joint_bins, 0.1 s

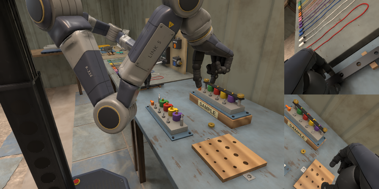R joints 50 36 -17 111 37 -110 -19, 441 -353 252, 0 0 -100, 99 17 0, 23, tips 15 21 124, 15 73 125, 7 44 74, -10 40 66, -21 39 59. L joints 30 68 -112 76 51 -96 148, 474 246 21, 0 0 -100, 0 -100 0, 8, tips 15 -30 125, 15 -62 126, 6 -43 74, -10 -40 66, -21 -39 60. Torso joints 635. Base. Camera 130 -728 425, 28 87 -41, 94 -33 -5

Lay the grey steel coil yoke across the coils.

128 128 128 128 128 128 128 60 128 128 128 128 128 128 128 128 128 128 128 128 128 128 128 128 128 128 128 128 128 128 0 128 122 126 129 133 126 128 128 128 128 128 128 128 128 127 128 128 128 128
